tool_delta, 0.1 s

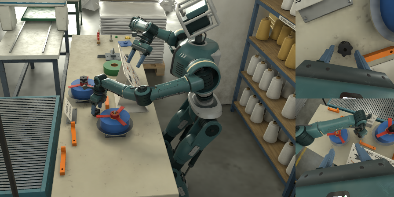R -33 804 1616, -43 78 -46, -72 1 70, 66. L -239 1099 1586, -16 98 9, 41 -2 91, 64. Base. Camera 1139, 3 54 84, 100 -6 0

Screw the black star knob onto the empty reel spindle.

R500500500 L500499517500500500500 B500500500
